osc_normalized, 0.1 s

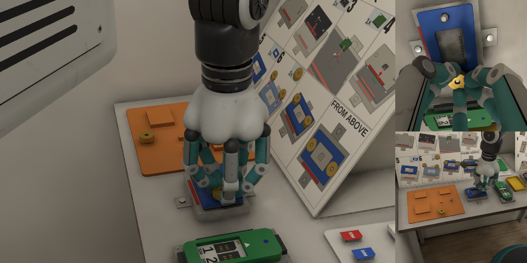R 453 -78 46, 1 0 -100, -48 -88 0, 18, tips 0 -15 146, 10 5 142, 3 15 145, -14 16 147, -8 -16 144. Camera -45 -233 427, 81 31 -50, 36 -93 -1

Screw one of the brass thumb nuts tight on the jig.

[0.000, 0.000, 0.000, 0.000, 0.000, 0.000, 0.97, 0.000, 0.000, 0.000, 0.000, -0.008, 0.000, 0.006, 0.004, -0.002, 0.000, 0.000, 0.000, 0.000, 0.000, 0.000]
